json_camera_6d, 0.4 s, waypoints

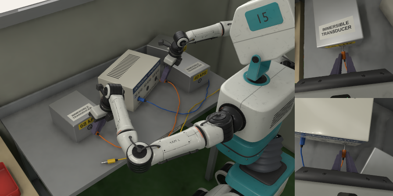R 87 -104 1682, -28 69 67, 46 -51 72, 16. L -226 142 1396, -37 65 67, 69 -29 67, 15. Base. Camera 1919, 0 -77 -64
{"right": {"position": [0.087, -0.104, 1.682], "rotation": [-0.841, -0.513, 0.173, 0.462, -0.513, 0.724], "gripper": 0.016}, "left": {"position": [-0.226, 0.142, 1.396], "rotation": [-0.623, -0.706, 0.338, 0.688, -0.289, 0.666], "gripper": 0.015}, "base": [0.000, 0.000, 0.000]}

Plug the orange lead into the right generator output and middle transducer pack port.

{"right": {"position": [0.084, -0.105, 1.683], "rotation": [-0.839, -0.516, 0.170, 0.462, -0.513, 0.723], "gripper": 0.000}, "left": {"position": [-0.228, 0.142, 1.397], "rotation": [-0.624, -0.705, 0.337, 0.686, -0.288, 0.668], "gripper": 0.000}, "base": [0.000, 0.000, 0.000]}
